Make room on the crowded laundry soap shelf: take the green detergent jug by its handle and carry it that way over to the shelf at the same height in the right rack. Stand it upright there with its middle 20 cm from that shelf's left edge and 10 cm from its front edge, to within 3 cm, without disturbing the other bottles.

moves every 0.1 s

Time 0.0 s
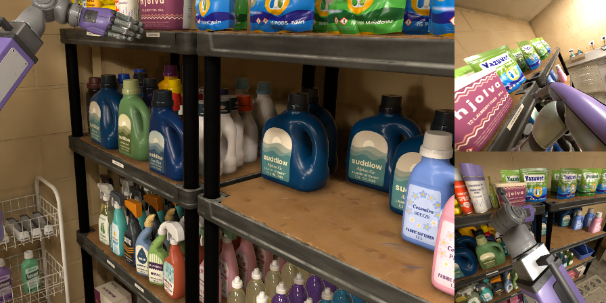C515 R429501592566536565571495430093t515490622i521603619m504605623r487605619l472601598e366504562

hold
R498503502499499501500t500504500i500497501m500496500r500496500l500498501
R496509505498497503500t500507500i500494502m500493500r500493500l500495503
R491517510496495506500t500510500i500491503m500490500r500490500l500493504
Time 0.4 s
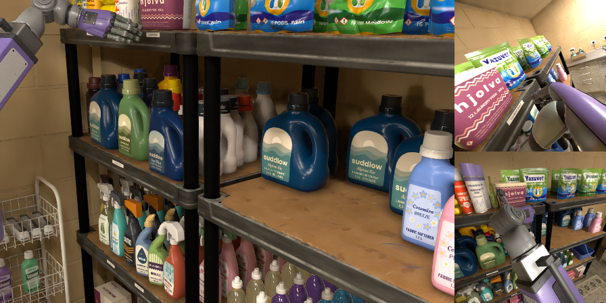C515 R428503594563540566573496432089t515495622i521599620m504600623r488600620l472598600e366505562

R487525515495492509500t500511500i500490503m500489500r500490500l500494503
R484531520493489511500t500511500i500489502m500489500r500489500l501493503
R483534523492487512500t500511500i500489501m500489500r500489500l501492503
R485534525492485511500t500510500i500489501m500489500r500489500l501491503
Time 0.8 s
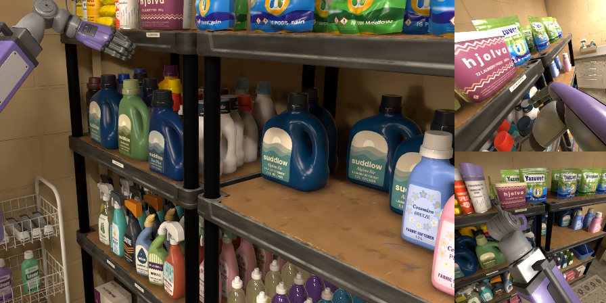C515 R420517603546554570583502444062t515508622i521586623m504586623r488586620l472589604e365508564

R489534528493484510500t500507500i500494500m500490500r500490500l500490503
R494532530495482507500t500506500i500495500m500495500r500496500l500497501
R497531531496481505500t500505500i500497500m500497500r500497500l500497501
R500528531497480502500t500499500m500498500l500498501
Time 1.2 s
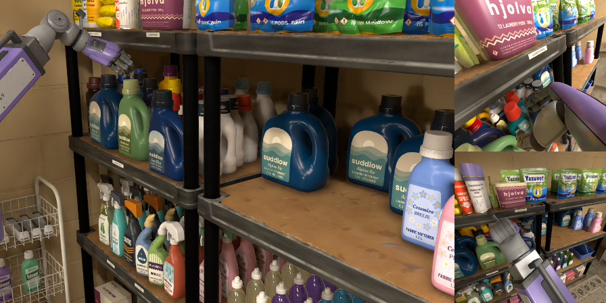C515 R417529614525562574593506463049t515516622i521580623m504579623r488580620l472583606e369514567

R503526531499480500500t501513497i500490499m500493499
R505525530501480499500t500498500i500499500m500499500
R505523528502480498500t500499500i500501500
R504522527502480497500t499495501m500503500
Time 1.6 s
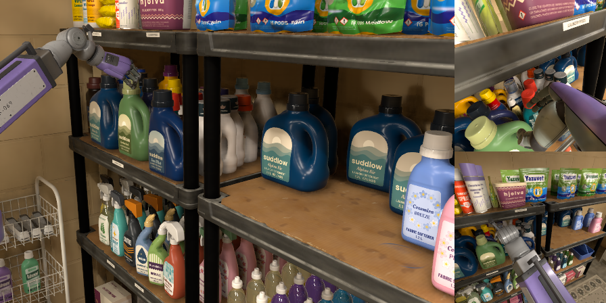C515 R418540627504563578599505491043t515518622i521576623m504576623r488579620l472581607e376523570

R504522527503480497500t500499500
R505522527503480497500
R507522526503481497500
R510521525503482496500
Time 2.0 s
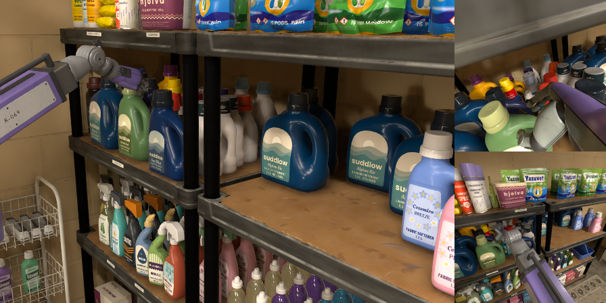C515 R419551640482560578597500522046t515517622i521578623m504578623r488579620l472581607e386532573

R512520523503483496500
R511517519503486497500
R509513513502490498500
R507507507502494498500
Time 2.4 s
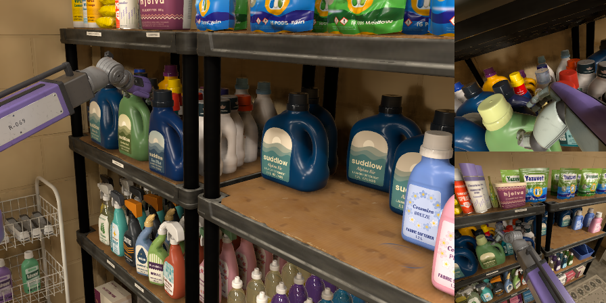C515 R423557647470559575592496540046t515517622i521578623m504578623r488579620l472581607e397540578

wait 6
R500499499
hold
hold
R500500500
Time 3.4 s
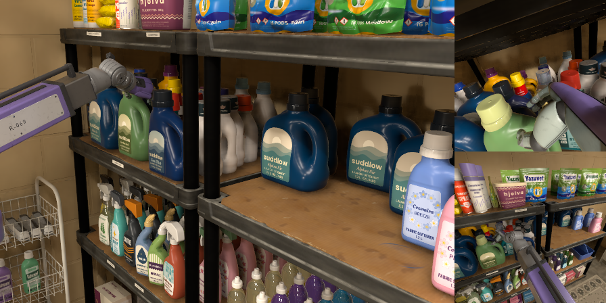C515 R423558647470558576591494541046t515517622i521578623m504578623r488579620l472581607e399541578

R502505500
R505512501t500501500i500499500m500499500r500499500l500499500
R507520502499499500500t500505500i500497500
R507525503t500501500i500499500r500498500
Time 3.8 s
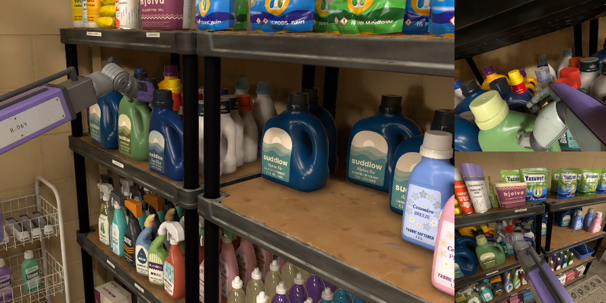C515 R424561648470558576591494541045t515517622i521577623m504578623r488578620l472580607e400544578

R506525504t500504500i500498500m500499500l500499500
R504523504t501510498i500494500m500497500r500498500l500498501
R502519503t500499500i500499500m500501500
R501516503t500499500m500499500
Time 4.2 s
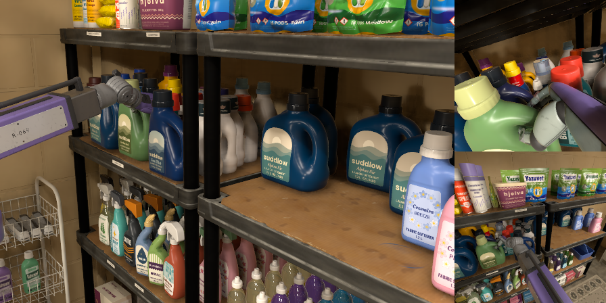C515 R426571650469559575591495542035t516524621i521573623m504576623r488576620l472578607e402552580

R500508502
R500503501
Rt498501501i500495500m500498500r500495500l500497500
Rt498502501m500496500r500494500l500494501
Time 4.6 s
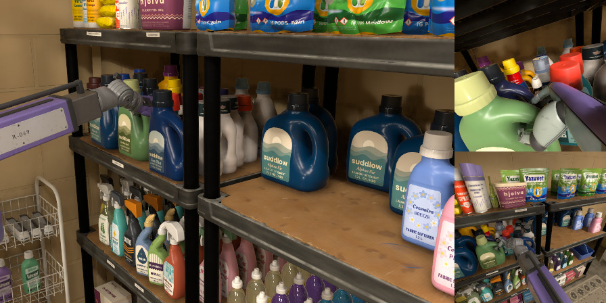C515 R427574650469559575591495542037t517522621i521574623m504575623r488575620l472577607e402554580

Ri500494500m500496500r500494500l500496500
Rt499503500i500494500m500496500r500494500l500494500
Rt499503500i500494500m500496500r500494500l500496500
R499501502500500500500t499504500i500494499m500496500r500498499
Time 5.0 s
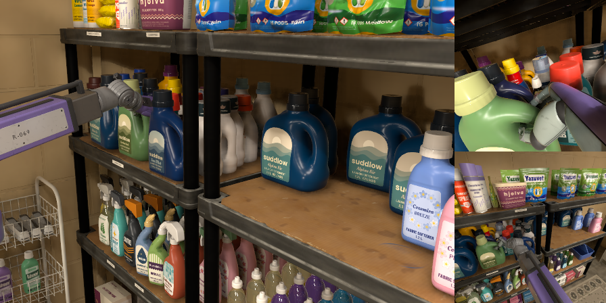C515 R427574650469559575591495542029t515525622i521567623m504569623r488568620l472570608e403554580

Ri500499499m500496500l500502500
R498501501t500504500m500496500
Rt500504500i500501500m500496500
Rt500504500i500502500m500496500r500500501
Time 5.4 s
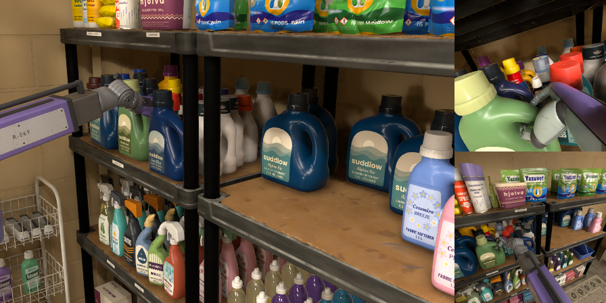C515 R427574650469559575591495542023t515528622i521567623m504564623r488569619l472572608e403554580

Rt500504500i500503500m500496500
Rt501504500m500496500
Rm500501500r500500499
Rt501503501i500502501
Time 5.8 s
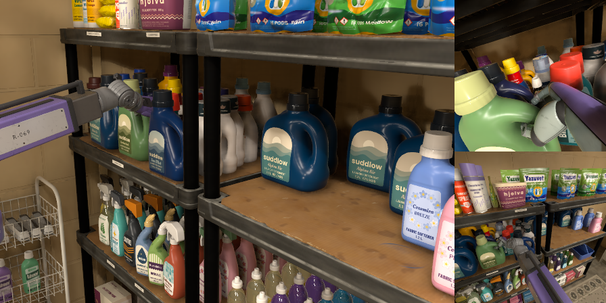C515 R427574650469559575591495542020t514532622i521570623m504563623r488569620l472572608e403554580

Rt501503500i500503500
Rt501504500
Rt501507498i499494499m500497499
Rt503521491i499485497m500493497r500497499l500499500
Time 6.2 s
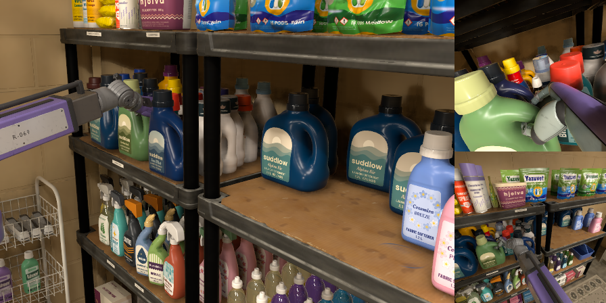C515 R427574650469559575591495542017t514534622i521569623m504563623r487570619l472572608e403554580

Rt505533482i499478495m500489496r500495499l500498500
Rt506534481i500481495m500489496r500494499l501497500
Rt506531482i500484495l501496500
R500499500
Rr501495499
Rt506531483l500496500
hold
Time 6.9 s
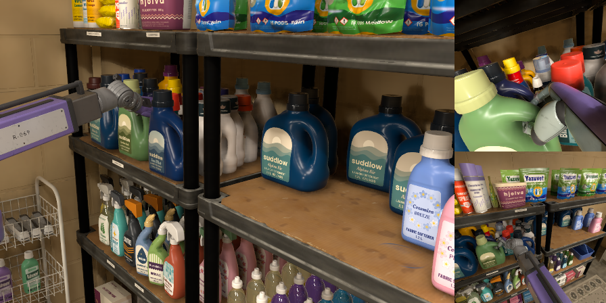C515 R427575650469559575591494542010t514537620i521564622m504560622r488568619l472571608e402554580

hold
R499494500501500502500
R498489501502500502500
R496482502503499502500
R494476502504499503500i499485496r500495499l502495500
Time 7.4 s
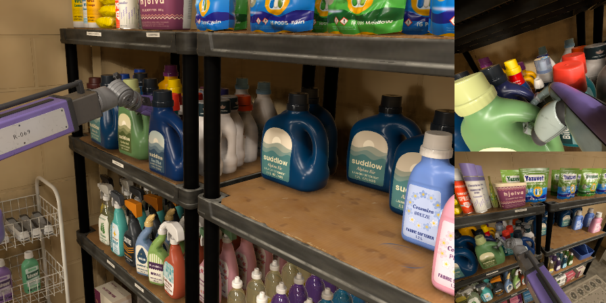C515 R426572652468557576591495542010t511537620i521564622m503560622r488566619l471572608e402553581

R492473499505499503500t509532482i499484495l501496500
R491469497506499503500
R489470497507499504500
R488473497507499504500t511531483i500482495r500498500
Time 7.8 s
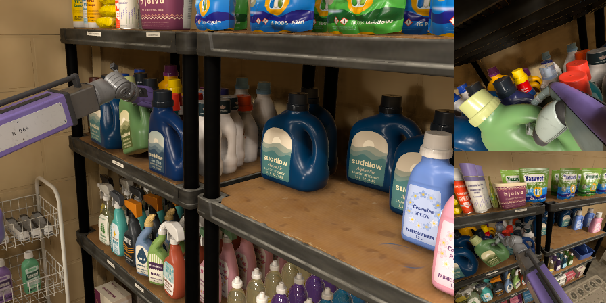C515 R422563652465549579590495543008t507538619i520566622m504557621r488563618l473572608e400548580

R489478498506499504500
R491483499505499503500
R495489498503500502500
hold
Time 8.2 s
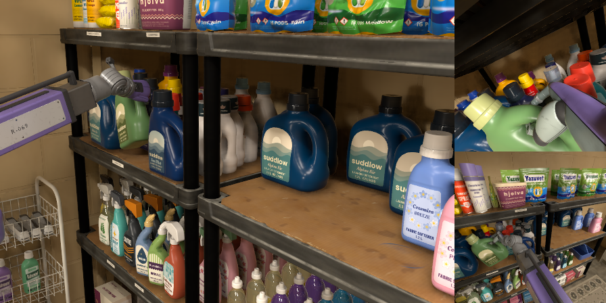C515 R419557653462543582590496543009t507538619i520567623m504557621r488562618l473572608e398546579

hold
hold
R496493495501498501500
R491490491503496501500
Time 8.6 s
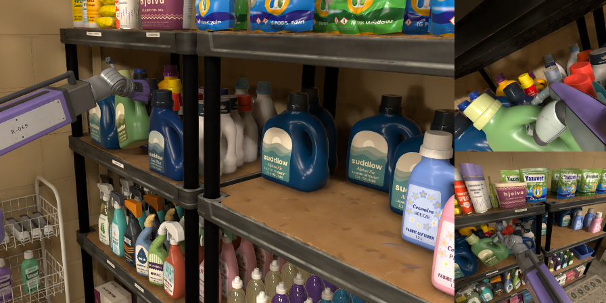C515 R418557652462542582590496544009t507538619i520567623m504557621r488562618l473572608e398546578

R485486487504493502500
R481483484506490504500
R479478480507487505500
R478475476508485506500
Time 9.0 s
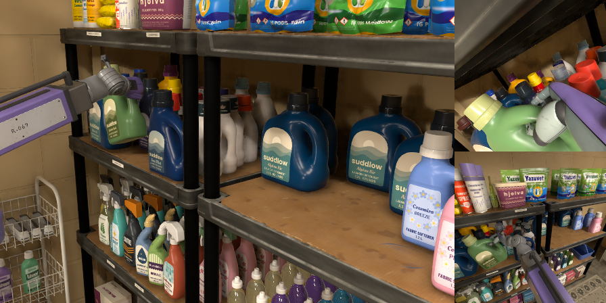C515 R411552647450534579583496555009t507538619i520567623m504557621r488562618l473572608e397546572

R480472473508484507500
R484470470508484508500
R491468464509484509500
R498468458509485510500
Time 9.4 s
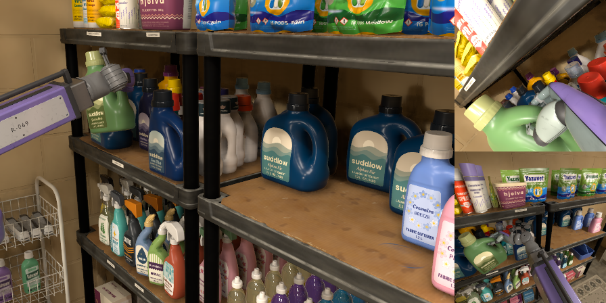C515 R403541635431520569570496571009t506538619i520567623m504557621r488562618l473572608e402543563

R508470454509487510500
R515474452508490510500
R522479451507493509500
R526484450507496509500
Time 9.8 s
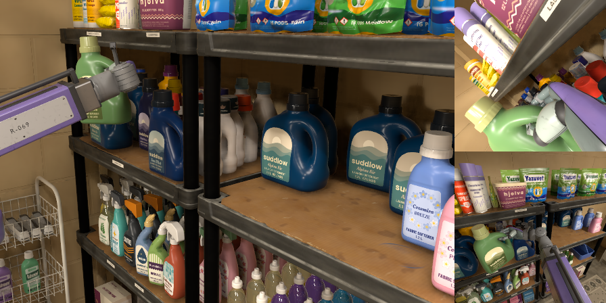C515 R408531615420505560560496580009t506538619i520568623m504557621r488562618l473572608e412541550

R529489451507498509500
R530494452506500509500
R532498453505501508500
R533501453505502507500r500498500l499496500
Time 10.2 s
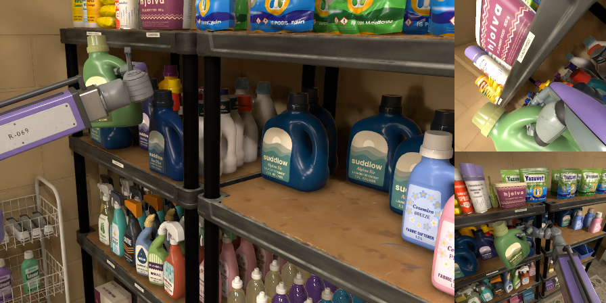C515 R421529596420492560560495580009t505538619i520568623m504556620r488562619l473571608e421545534

R534503454505503507500
R534505455505503507500
R534506457505504506500r500497499l499496500
R535507457504504506500
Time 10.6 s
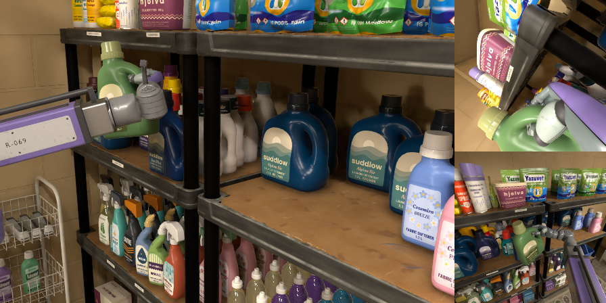C515 R435532577424483563565495576009t505538619i520568623m504556620r488562619l473569608e431551519

R535507458504504506500
R536507458504504505500
R536507458503504504500
R536507459503504504500
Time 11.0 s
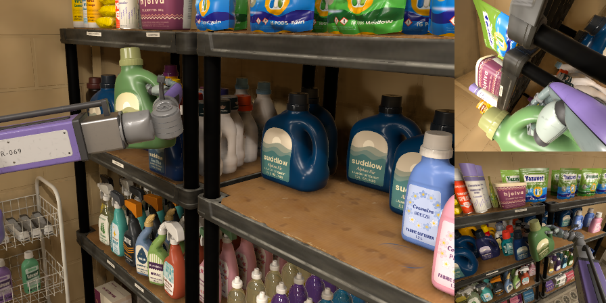C515 R449536562429477566569495572009t505538619i520568623m504556620r488562618l473567608e442557505

R536507459503504504500
R538507460503504504500
R538507461502504504500
R538507461502504503500
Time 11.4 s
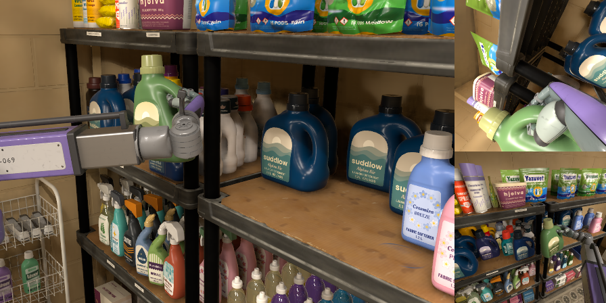C515 R468541543435472570574495567009t505538619i520568623m504555620r488562618l473567608e454562491

R538507462501504502500
R540507462501504502500
R541507464501504502500
R542507466501505502500
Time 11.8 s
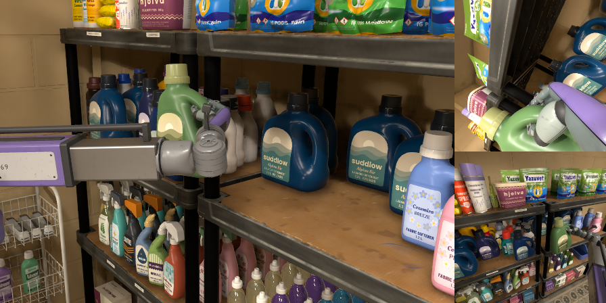C515 R485545527439472574578495563009t505538619i520568623m504555620r488562618l473567608e468566477

R544508469501506502500
R546509473500507501500
R548509481500508501500
R549509492500509501500
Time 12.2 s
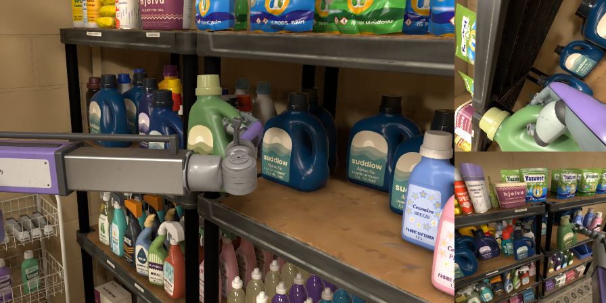C515 R504551516446473580583495555009t505538619i520568623m504555620r488561618l473567608e483570467

R546509507500510501500
R542508520501511501500
R533506529501511502500
R525504533502510503500
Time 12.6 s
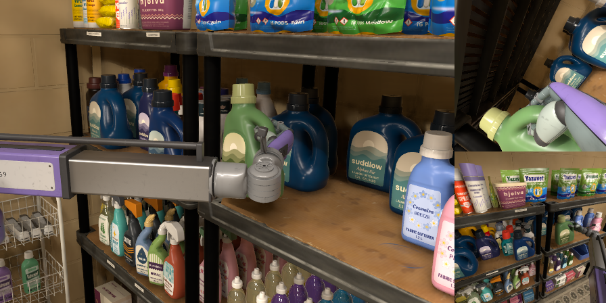C515 R522556520456474586590494544009t505538619i520568623m504555620r488562618l473567608e493574471

R518503533502508503500
R513502531502507502500
R508500525502505502500
R504499519502504502500
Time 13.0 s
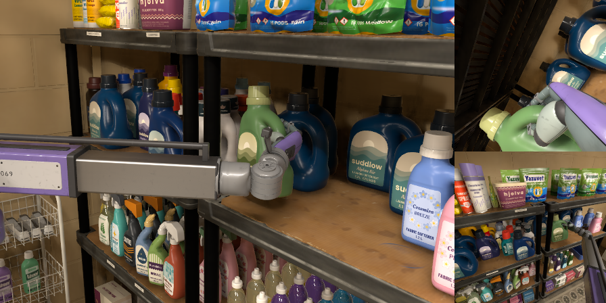C515 R531559533467472590594494533009t504538619i520568623m504555620r488562618l473567608e495577482

R501497511
hold
hold
hold
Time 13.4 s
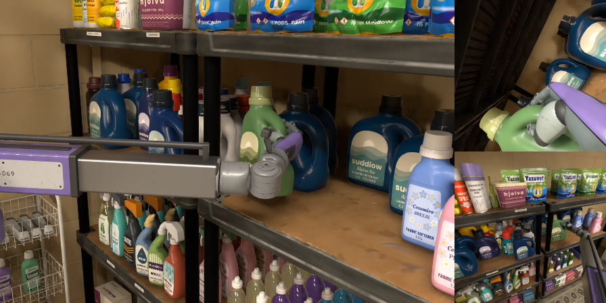C515 R531559536469472591595495531009t505538619i520568623m504555620r488561618l473567608e495577485

R498495501502500502500
R498496501
R499501502
R500506502
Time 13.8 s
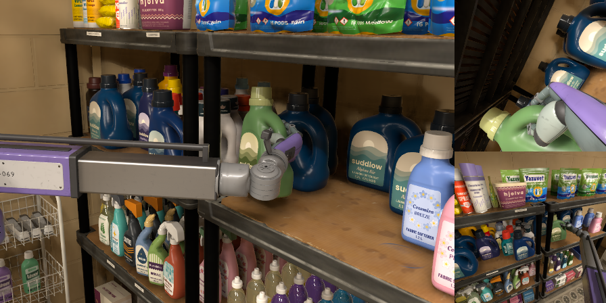C515 R532561536469471590595495531009t505538619i520568623m504555620r488561618l473567608e495578485

R502513502
R502516500502500501500
R501515496503500500500
R500510492503500499500
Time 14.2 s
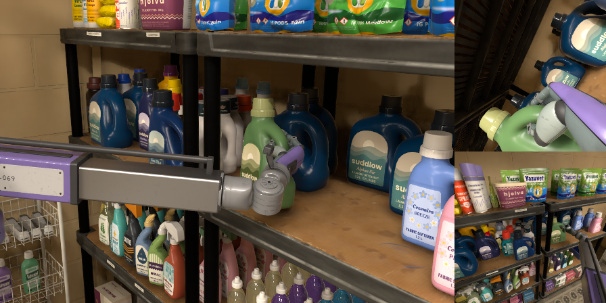C515 R533568536469470590595494531009t505538619i520568623m504555620r488562618l473567608e496586485

R499508489502500498500
R499508490502500498500
R499508491501500498500
R499509492
